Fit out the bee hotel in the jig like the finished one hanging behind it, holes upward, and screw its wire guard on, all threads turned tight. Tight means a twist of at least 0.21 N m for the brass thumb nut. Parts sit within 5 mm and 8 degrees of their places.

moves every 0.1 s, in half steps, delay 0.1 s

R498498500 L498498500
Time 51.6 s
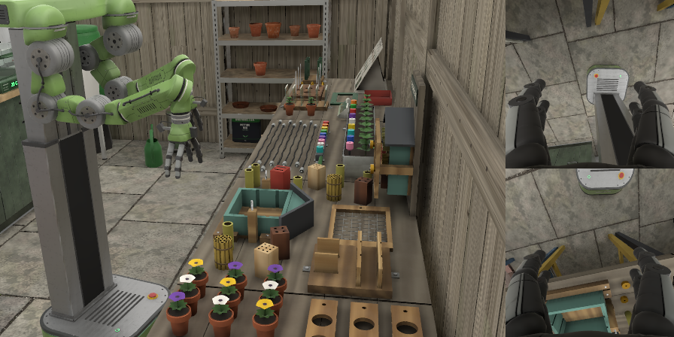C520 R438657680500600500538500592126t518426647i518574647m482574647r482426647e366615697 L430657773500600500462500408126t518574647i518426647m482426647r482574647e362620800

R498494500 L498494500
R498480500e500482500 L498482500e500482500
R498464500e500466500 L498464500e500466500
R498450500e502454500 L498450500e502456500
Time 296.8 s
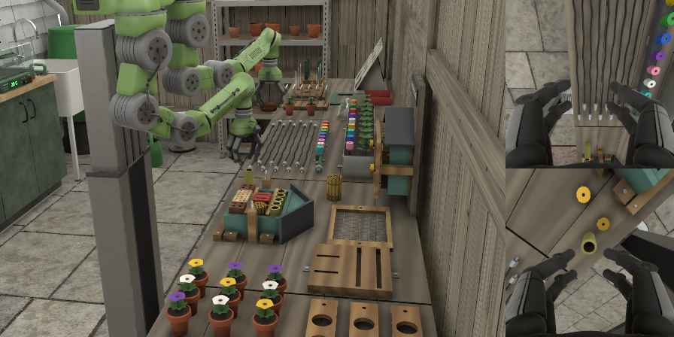C520 R487663709500600500418500443042t519471647i518529647m482529647r482471647e439618651 L511640812500600500598500481056t518536646i518464646m482464646r482536646e463598755

R498508498
R500518498
R500528498
R499534496
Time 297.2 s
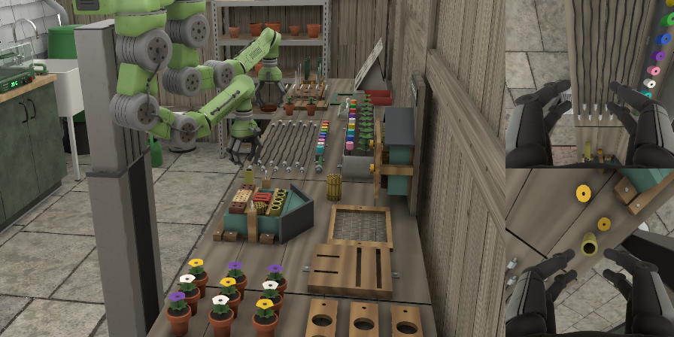C520 R487666709500600500418500443042t519471647i518529647m482529647r482471647e439619651 L511640812500600500598500481056t518536646i518464646m482464646r482536646e463598755

R497530496
R498522498
hold
hold
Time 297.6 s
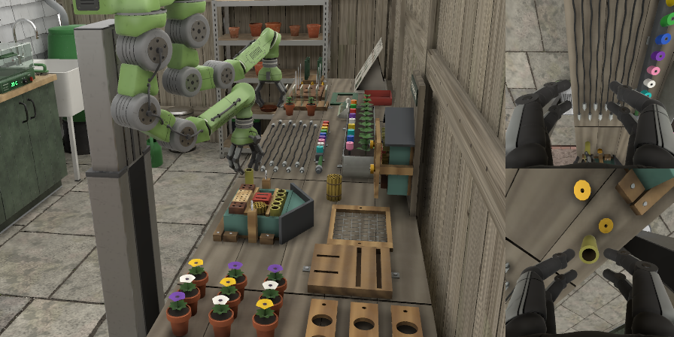C520 R487671709500600500418500443042t519471647i518529647m482529647r482471647e438622650 L511640812500600500598500481056t518536646i518464646m482464646r482536646e463598755

hold
R498500498
Rt500503500i500497500m500497500r500503500
Rt500509500i500492500m500492500r500509500
Rt500504500i500498500m500498500r500503500
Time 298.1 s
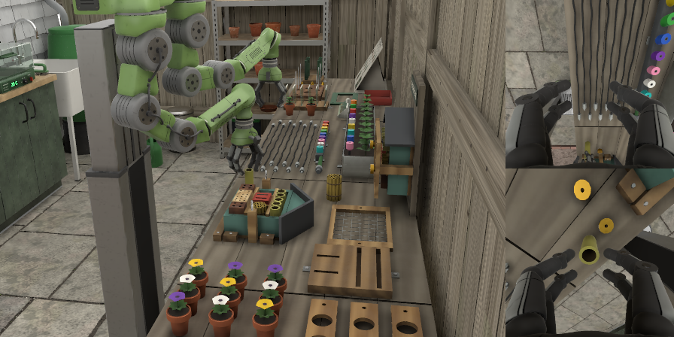C520 R487672709500600500418500443038t519473647i518527647m482527647r482473647e438622650 L511640812500600500598500481056t518536646i518464646m482464646r482536646e463598755

Rt500505498i500493498m500493498r500507498
Rt500503500i500498500m500498500r500502500
Rt500504500i500496500m500496500r500504500
Rt500498501i500502501m500497501r500503501
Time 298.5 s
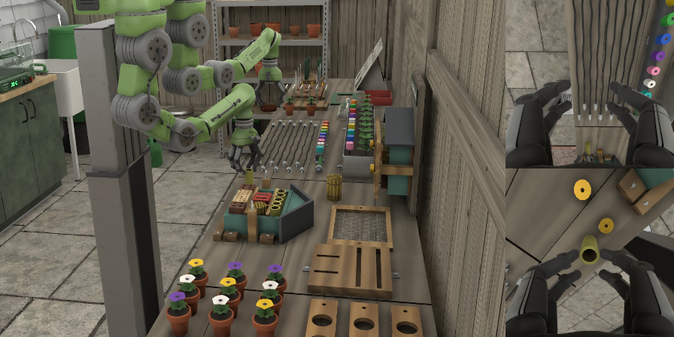C520 R487671709501600500418501443027t519479646i518522646m482522646r482479646e438622650 L511640812500600500598500481056t518536646i518464646m482464646r482536646e463598755

Rm500496500r500504500
Rt500504499i500496499m500497499r500503499
Rt500510497i500488497m500492497r500508497
Rt500514495i500482494m500487494r500514494
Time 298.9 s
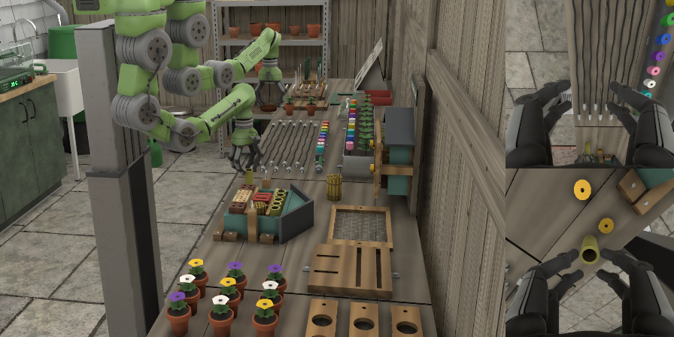C520 R487671709500600500418500443026t519480647i518522646m482517646r482483646e438622650 L511640812500600500598500481056t518536646i518464646m482464646r482536646e463598755

Rt500512496m500488495
R498496498t500512496i500482494r500508497
R498482498m500497500
R498464498500504500500
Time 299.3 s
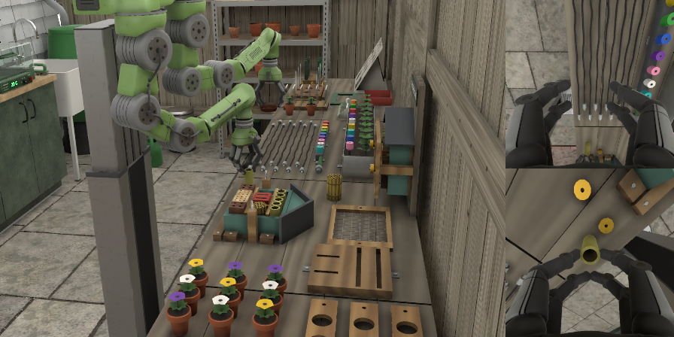C520 R487670709500600500418501443024t519481646i518521646m482507642r482494642e438621650 L511640812500600500598500481056t518536646i518464646m482464646r482536646e463598755

R500438498500510500500
R499412496500516500500
R502398489500522500500
R510394480498526500500
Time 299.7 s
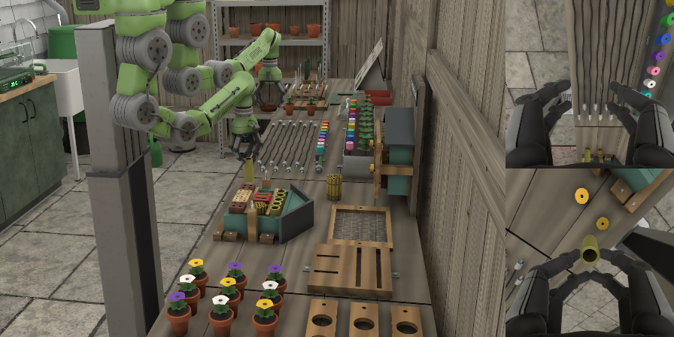C520 R487656708501600501413501450024t519481646i518521646m482507642r482494642e439613651 L511640812500600500598500481056t518536646i518464646m482464646r482536646e463598755

R523404461498530500500
R535418442500534500500
R548440423500536500500
R556466413500536500500
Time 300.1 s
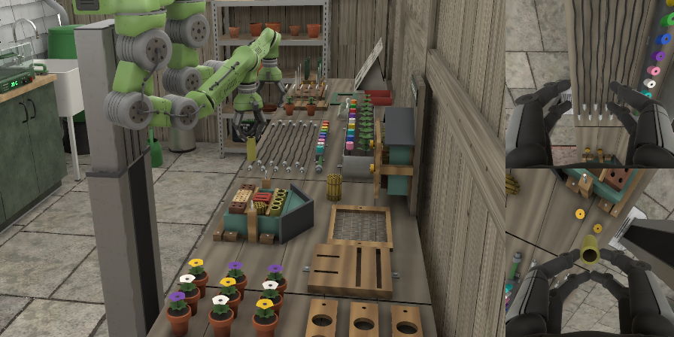C520 R495636697501600501403501475024t519481646i518521646m482507642r482494642e441602648 L511640812500600500598500481056t518536646i518464646m482464646r482536646e463598755

R561488406500536500500
R560498404498534500500
R558502405498532500500
R557512409498530500500
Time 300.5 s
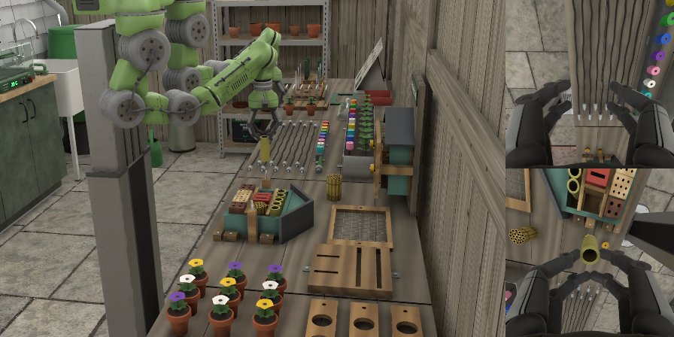C520 R508634677500600501400500500024t519481646i518521646m482507642r482494642e444600643 L511640812500600500598500481056t518536646i518464646m482464646r482536646e463598755

R549534419498526498500
R540552433498520498500
R524550458498514498500e504528491
R509538482500508498500e497512496
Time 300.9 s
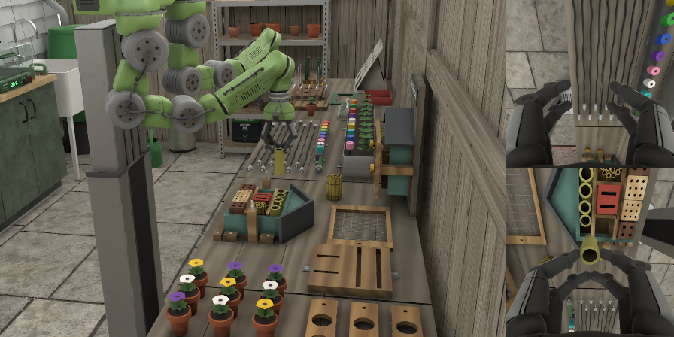C520 R518643663500600500401500516024t519481646i518521646m482507642r482494642e448606641 L511640812500600500598500481056t518536646i518464646m482464646r482536646e463598755

R499520496e496506499
Re498504500
R498498498
hold
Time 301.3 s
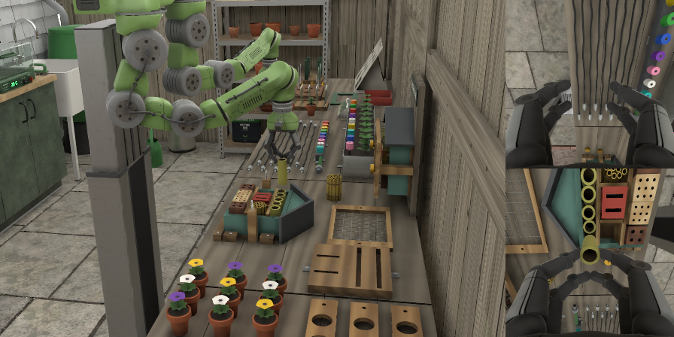C520 R518646663501600500402501517024t519481646i518521646m482507642r482494642e447607640 L510640812500600500598500481056t518536646i518464646m482464646r482536646e463598755

hold
hold
hold
R495498497
hold
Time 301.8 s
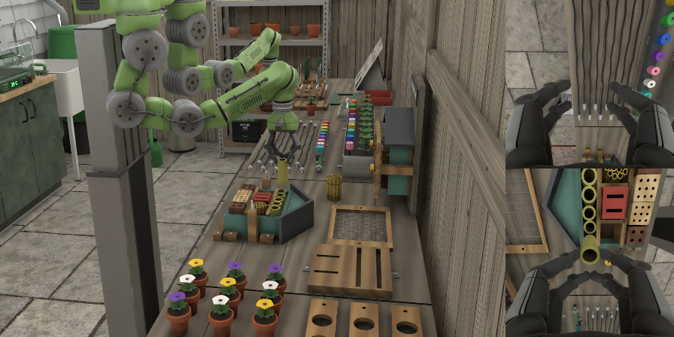C520 R518646663501600500402501517024t519481646i518521646m482507642r482494642e447607640 L511640812500600500598500481056t518536646i518464646m482464646r482536646e463598755

hold
R498500498
hold
R500502498
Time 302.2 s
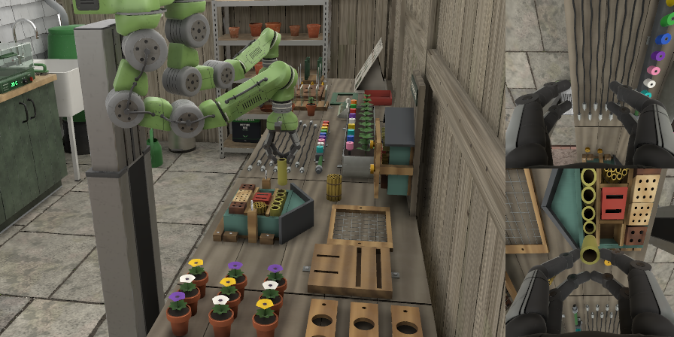C520 R518646662501600500402501517024t519481646i518521646m482507642r482494642e447607640 L511640812500600500598500481056t518536646i518464646m482464646r482536646e463598755

R500506500502500502500
R500510500
R498514498
R498518498e498504498
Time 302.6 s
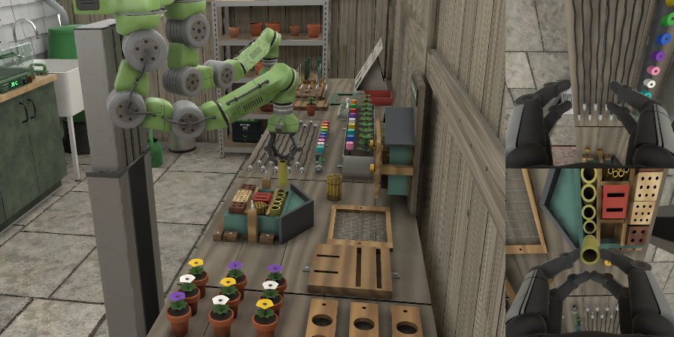C520 R518649663500600501402500517024t519481646i518521646m482507642r482494642e448608640 L511640812500600500598500481056t518536646i518464646m482464646r482536646e463598755

R498520498
R498524498
R498528498
R498532498
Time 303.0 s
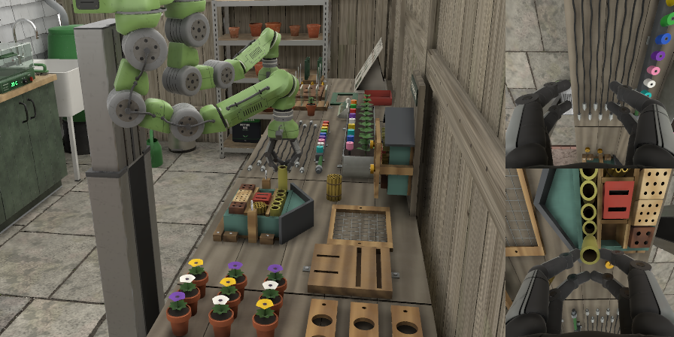C520 R518654663500600501402500517024t519481646i518521646m482507642r482494642e447610640 L511640812500600500598500481056t518536646i518464646m482464646r482536646e463598755

R498538498
R496544499
R498544498
R498538498
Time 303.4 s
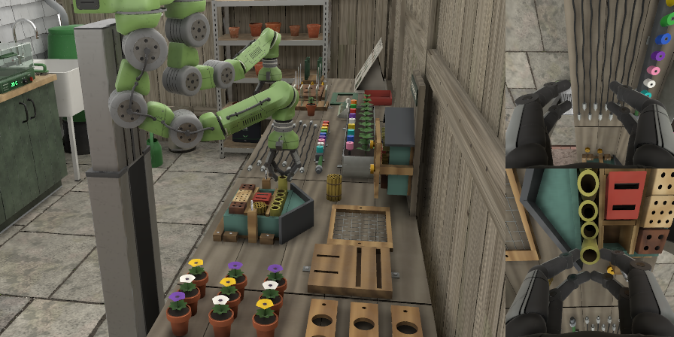C520 R518663663500600501401500517024t519481646i518521646m482507642r482494642e446615640 L511640812500600500598500481056t518536646i518464646m482464646r482536646e463598755

R498530498
R498520498
R498512498
R498508498
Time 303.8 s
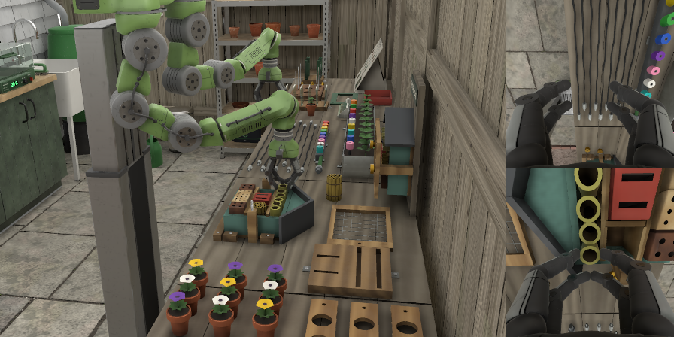C520 R518668663500600501402500517024t519481646i518521646m482507642r482494642e445618639 L511640812500600500598500481056t518536646i518464646m482464646r482536646e463598755

hold
hold
hold
Rt500506498i500491497m500498499r500501499
Rt500501500i500499500m500499500r500501500
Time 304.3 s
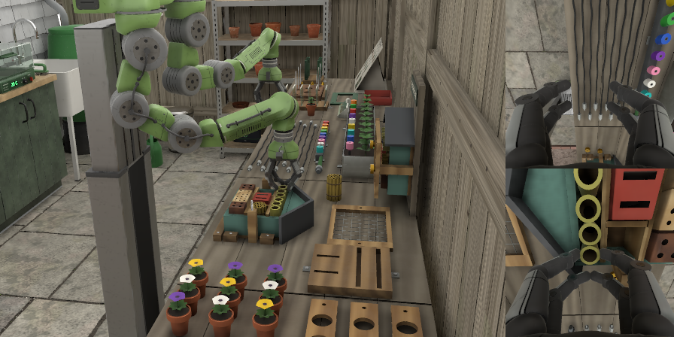C520 R518669663500600501402500517024t519481646i518521646m482507642r482494642e445618639 L511640812500600500598500481056t518536646i518464646m482464646r482536646e463598755

R498498498t500499500i500501500m500501500r500499500
Rt500499500i500502500m500502500r500498500
Rt500498499i500502500m500503500r500498500
Rt500498499i500503500m500503500r500497500
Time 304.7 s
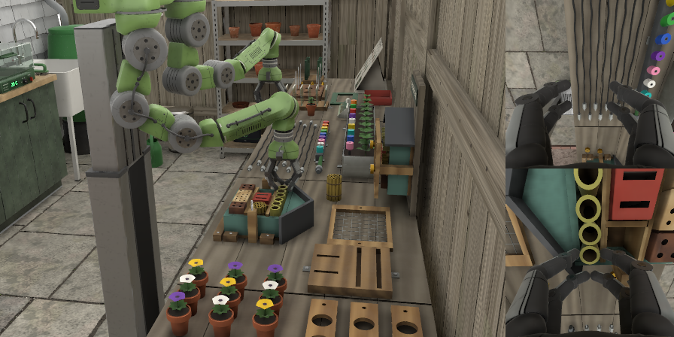C520 R518669663500600501402500517029t519478647i518523646m482509642r482492642e445618639 L511640812500600500598500481056t518536646i518464646m482464646r482536646e463598755

Rt500492500i500508500m500514503r500485503
Rt500494500m500516503r500483503
Rm500514503r500485503
Rt500499500i500502500m500509502r500487503
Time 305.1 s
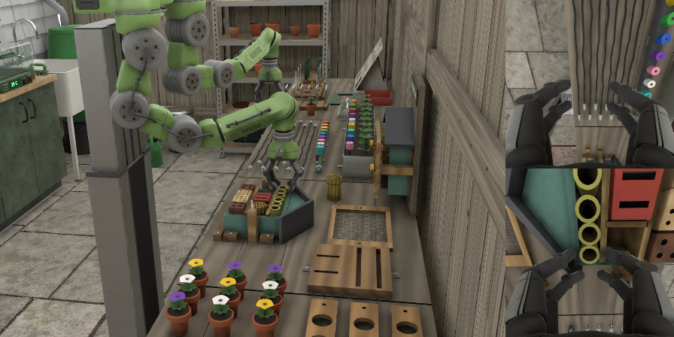C520 R518669663500600501401500517042t519472646i518530647m482524645r482483643e445618639 L510640812500600500598500481056t518536646i518464646m482464646r482536646e463598755

Ri500499500r500485503
Rm500505501r500483504
Rm500505501r500480504
Rm500506501r500478504
Rm500507501r500476504
R502500498r500474504
Rm500508501r500472504
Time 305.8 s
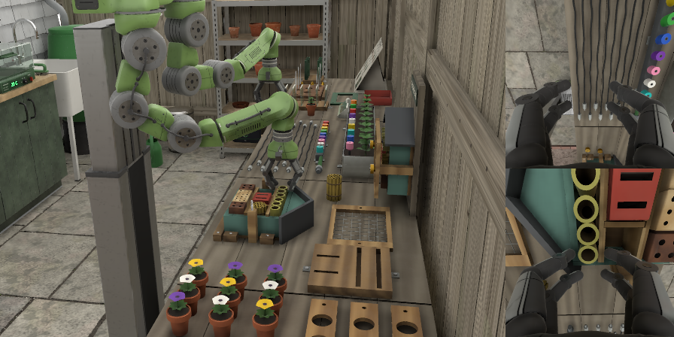C520 R517668663499600501401499517042t519472646i518529647m482525646r482481644e445618639 L510640812500600500598500481056t518536646i518464646m482464646r482536646e463598755

Rm500509501r500470503
Rm500510501r500468503
Rm500511501r500467502
Rm500512501r500466502
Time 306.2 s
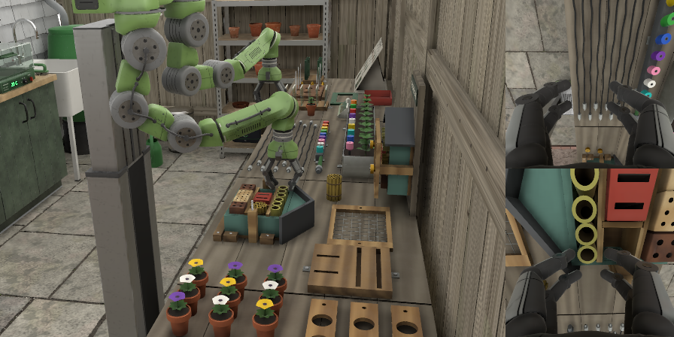C520 R517668663499600502401499517042t519472646i518529647m482524646r482478645e445618639 L510640812500600500598500481056t518536646i518464646m482464646r482536646e463598755

R500500498500500500500m500513501r500465501
Rm500515502r500464501
Rm500516502r500464501
Rm500518502
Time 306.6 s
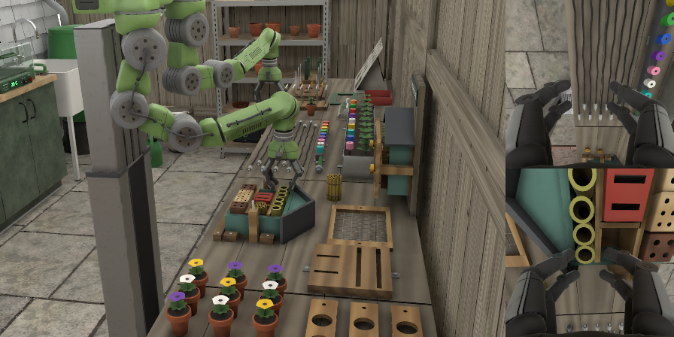C520 R517668663498600502401497517042t519471646i518529647m482523645r482476646e446617639 L511640812500600500598500481056t518536646i518464646m482464646r482536646e463598755

Rt500498500i500501500m500521502r500462500
Rm500523502r500461499
Rm500525502r500460499
Rm500526502r500459498
Rm500528502r500458498
Rm500529502r500457498
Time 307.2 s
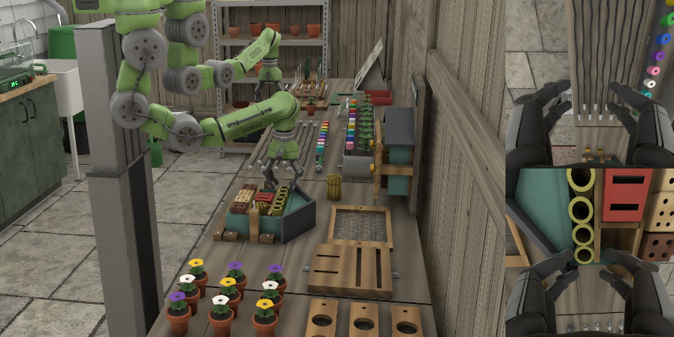C520 R517668663497600502402497517044t519470646i518530647m482522645r482474646e446617639 L511640812500600500598500481056t518536646i518464646m482464646r482536646e463598755

Rm500531502r500457498
Rm500533501r500456497
Rm500534501r500455497
Rm500536501r500454497
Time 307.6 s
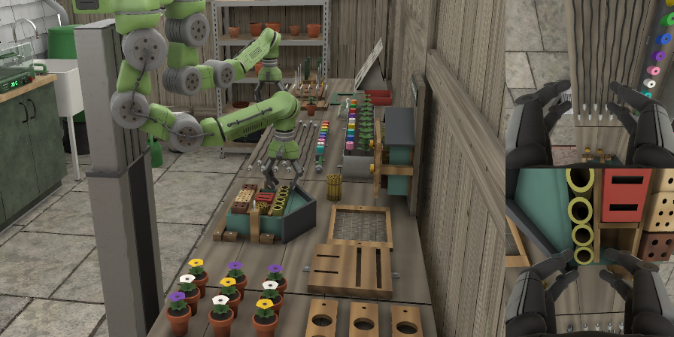C520 R517668663497600502402497517045t519470646i518530647m482523645r482474646e446617639 L511640812500600500598500481056t518536646i518464646m482464646r482536646e463598755

Rm500537500
R498500498500500500500m500539500r500454496
Rm500540500
Rm500541499
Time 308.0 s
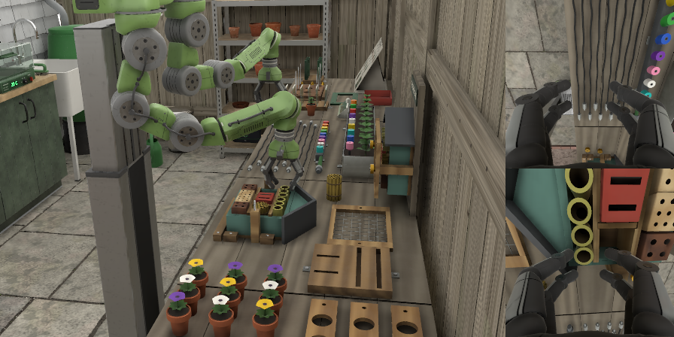C520 R517668663495600503402495517045t519469646i518530647m482524646r482473646e447616639 L511640812500600500598500481056t518536646i518464646m482464646r482536646e463598755

Rm500542499
Rt500498500i500502500m500545498r500453495
Rm500546497
Rm500548497r500453496
Rm500549496
Rm500549496
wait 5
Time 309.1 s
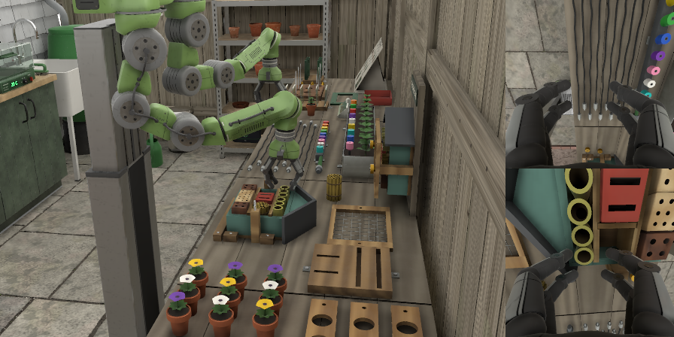C520 R517668662495600503402495518048t519468646i518532647m482526646r482473646e447616639 L511640812500600500598500481056t518536646i518464646m482464646r482536646e463598755

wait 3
R500500500498500492500t500504500i500495500m500513502r500488502
R500500500496500491500m500504501r500496501
Rt500504500m500501501r500499501
R496504501i500496499m500494499r500505499
R496500501499500496500t500506499i500490498m500488498r500511498
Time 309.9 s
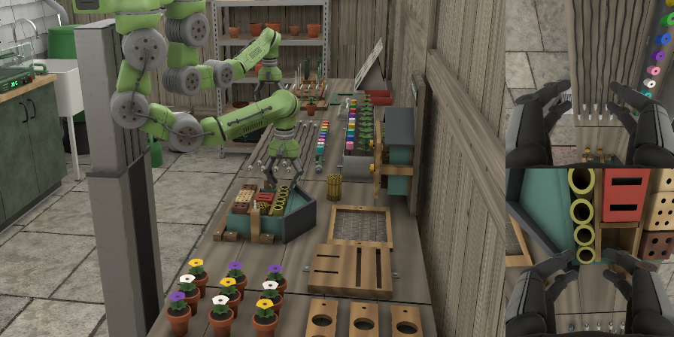C520 R518667663498600501402498518039t519472646i518527646m482528646r482473646e446617639 L510640812500600500598500481056t518536646i518464646m482464646r482536646e463598755

R498494500t500511497i500484495m500484495r500516495
R498486498t500500501i500503501m500504501r500496501
R496480499t500496501
R498476498
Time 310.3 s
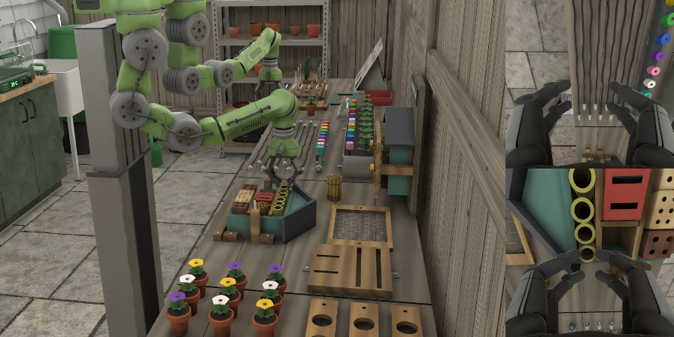C520 R518666663500600501402500518027t519477646i518520645m482520645r482480645e445616639 L511640812500600500598500481056t518536646i518464646m482464646r482536646e463598755

R498474498
R497476496
R500480498
R500488498
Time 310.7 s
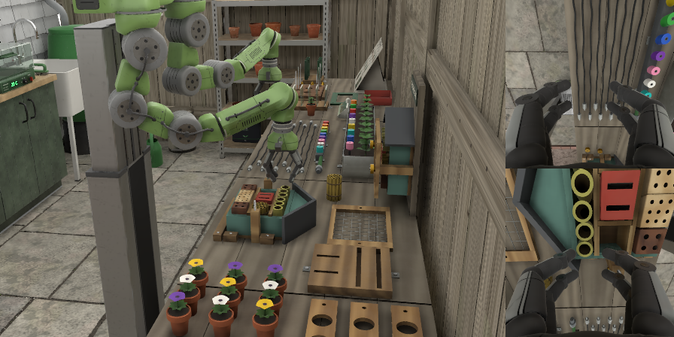C520 R518661663500600501402500518038t519473646i518527647m482527647r482473647e446614640 L511640812500600500598500481056t518536646i518464646m482464646r482536646e463598755

hold
hold
hold
R507496505t500494500i500506500m500506500r500494500
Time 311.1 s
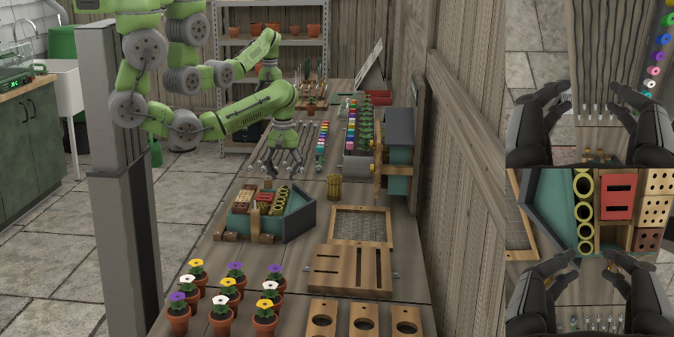C520 R518660663500600501402500518038t519473646i518527647m482527647r482473647e446614640 L511640812500600500598500481056t518536646i518464646m482464646r482536646e463598755

R521492512t500492500i500508500m500508500r500492500
R545492524i500507500r500493500
R570496535
R584498544500500500500
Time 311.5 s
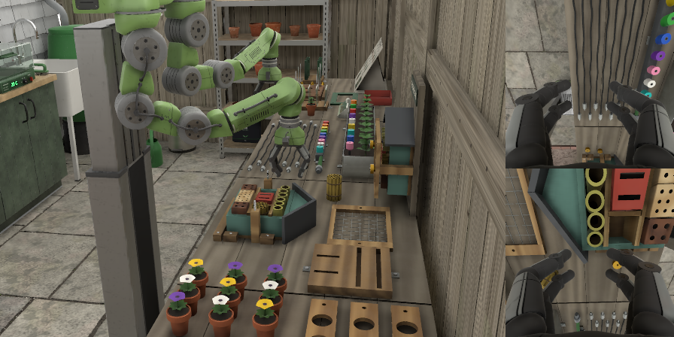C520 R530659669499600501402499518053t519465646i518534647m482534646r482466647e456612643 L511640812500600500598500481056t518536646i518464646m482464646r482536646e463598755

R591498547
R591498549500500498500
R589500549
R585506546
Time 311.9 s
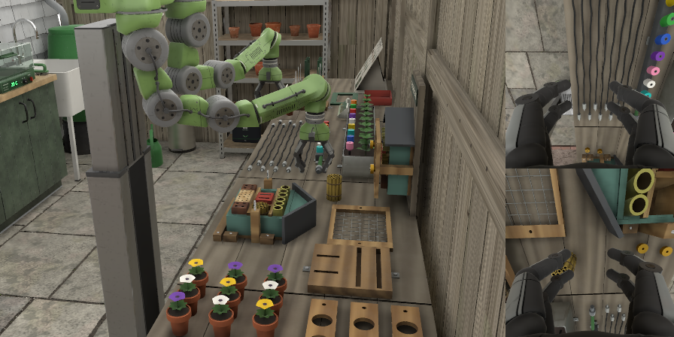C520 R550659680498600500402498518054t519465646i518534647m482534646r482466647e476604652 L511640812500600500598500481056t518536646i518464646m482464646r482536646e462598755

R575510540
R553514528
R530516516
R511510504
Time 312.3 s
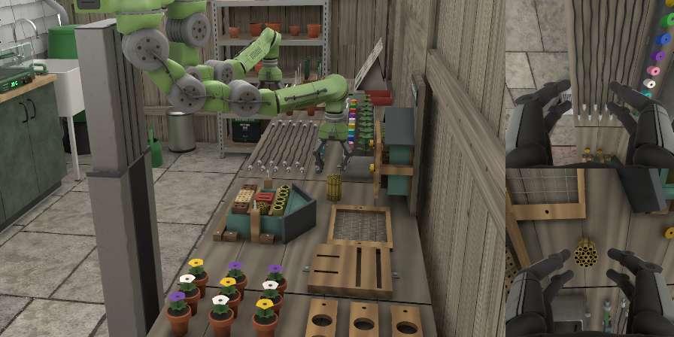C520 R560662685499600500402499518054t519465646i518534647m482534646r482465647e488596657 L511640812500600500598500481056t518536646i518464646m482464646r482536646e462598755

hold
hold
R498500498500500498500
R498500498
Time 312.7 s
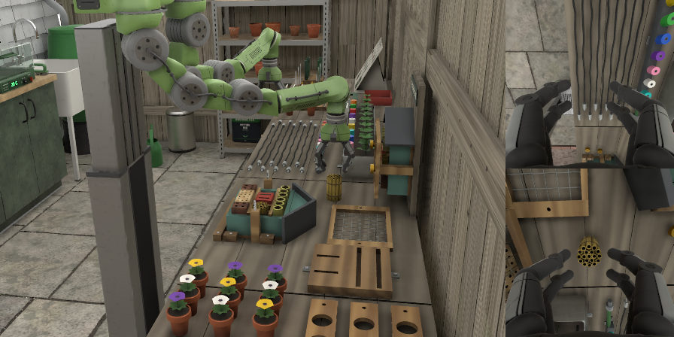C520 R560663685500600500402500518054t519465646i518534647m482534646r482465647e488596657 L510640812500600500598500481056t518536646i518464646m482464646r482536646e462598755

R498500498
R498506498
R498514498
R496526499
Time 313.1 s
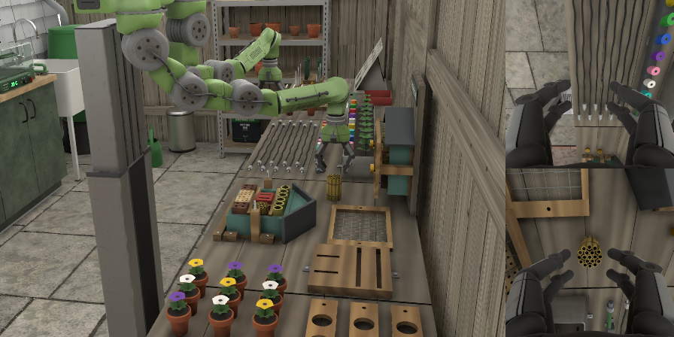C520 R561665685500600500402500518054t519465646i518534647m482534646r482465647e488597658 L511640812500600500598500481056t518536646i518464646m482464646r482536646e462598755

R496534499
R498530498
R498520498
hold
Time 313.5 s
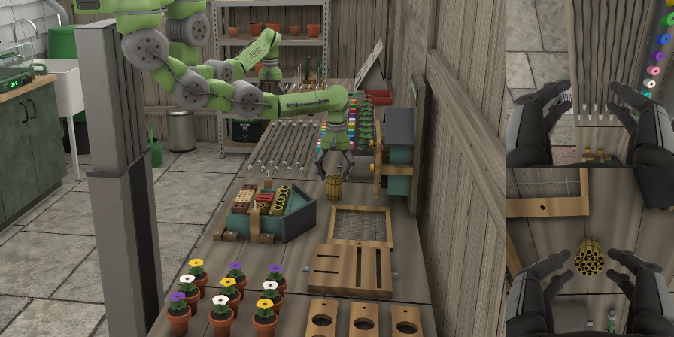C520 R560671685500600500402500518054t519465646i518534647m482534646r482465647e489598658 L511640812500600500598500481056t518536646i518464646m482464646r482536646e462598755

hold
hold
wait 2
Rt500502500i500497500m500497500r500503500
Rt500508500i500492500m500492500r500508500
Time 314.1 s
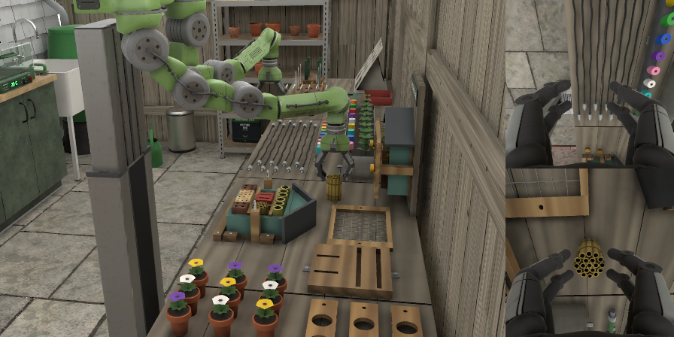C520 R560671685500600500402500518051t519466646i518533647m482533647r482467647e489598658 L511640812500600500598500481056t518536646i518464646m482464646r482536646e462598755

Rt500512500i500488500m500488500r500512500
Rt500512500i500488500m500488500r500512500
Rt500502499i500495499m500496499r500505499
Rt500504498i500491497m500491497r500509497
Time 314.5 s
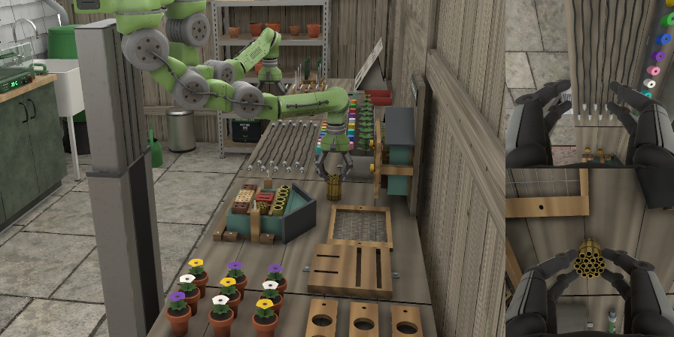C520 R560671685500600500402500518034t519475646i518525647m482525647r482475647e489598658 L511640812500600500598500481056t518536646i518464646m482464646r482536646e462598755

Rt500509497i500485495m500485495r500515495
Rt500510497i500485495r500516495
hold
R498486498
R496470499
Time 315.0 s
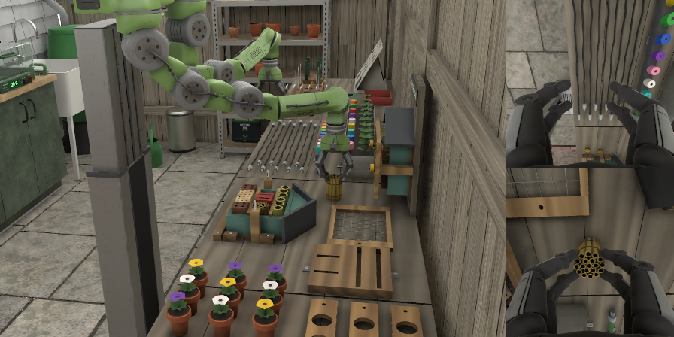C520 R560671685500600500402500518032t519476646i518524646m482523646r482476646e489598658 L511640812500600500598500481056t518536646i518464646m482464646r482536646e462598755

R493444495
R486422493
R473410487
R455412478
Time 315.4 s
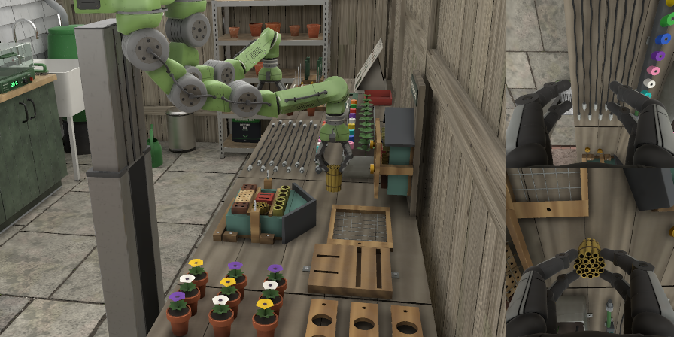C520 R559658685501600500402500518032t519476646i518524646m482523646r482476646e485597656 L511640812500600500598500481056t518536646i518464646m482464646r482536646e462598755

R436426468
R423444460
R414466456498498502500
R407482455
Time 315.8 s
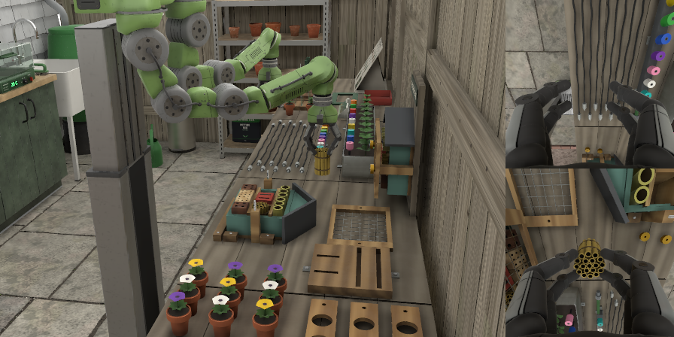C520 R545644678501600500402501518032t519476646i518524646m482523646r482476646e472600650 L511640812500600500598500481056t518536646i518464646m482464646r482536646e462598755

R405494454
R405500452
R405502452
R405502452
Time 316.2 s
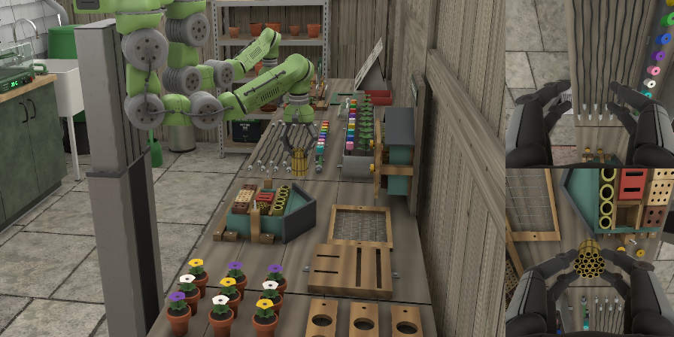C520 R523643667501600500401501517032t519476646i518524646m482523646r482476646e453604643 L511640812500600500598500481056t518536646i518464646m482464646r482536646e463598755

R409506455
R418510459
R441514471e449520482 Le500498500
R466516482
